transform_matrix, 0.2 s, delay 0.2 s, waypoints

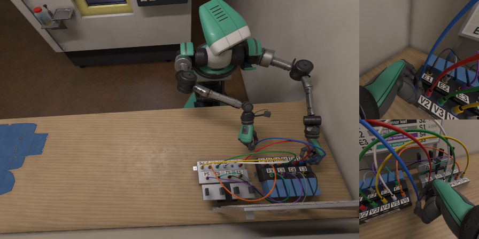R 666 126 116, 37 52 -77, 82 -58 0, 0, tips 19 37 107, 19 53 108, 6 45 62, -10 43 56, -22 41 51. L 752 377 77, 52 -49 -70, -69 -72 -1, 0, tips 18 -39 105, 19 -53 107, 7 -46 63, -10 -43 55, -22 -42 51. Base. Camera 930 -239 1003, -45 -3 -89, 3 100 -5
right matrix: 0.445 0.815 0.370 0.666 0.624 -0.579 0.524 0.126 0.642 -0.002 -0.767 0.116; gripper: 0.000; thumb: 0.019 0.037 0.107; index: 0.019 0.053 0.108; middle: 0.006 0.045 0.062; ring: -0.010 0.043 0.056; little: -0.022 0.041 0.051
left matrix: 0.500 -0.690 0.523 0.752 -0.488 -0.724 -0.488 0.377 0.715 -0.011 -0.699 0.077; gripper: 0.000; thumb: 0.018 -0.039 0.105; index: 0.019 -0.053 0.107; middle: 0.007 -0.046 0.063; ring: -0.010 -0.043 0.055; little: -0.022 -0.042 0.051
base: 0.000 0.000 0.000

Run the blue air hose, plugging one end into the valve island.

right matrix: 0.441 0.819 0.367 0.682 0.627 -0.573 0.527 0.091 0.642 -0.002 -0.767 0.117; thumb: 0.019 0.049 0.101; index: 0.021 0.041 0.101; middle: 0.006 0.044 0.064; little: -0.022 0.042 0.050
left matrix: 0.507 -0.694 0.511 0.752 -0.494 -0.720 -0.487 0.378 0.706 -0.005 -0.708 0.074; thumb: 0.018 -0.035 0.105; index: 0.018 -0.059 0.107; middle: 0.007 -0.044 0.070; ring: -0.010 -0.041 0.062; little: -0.021 -0.039 0.056
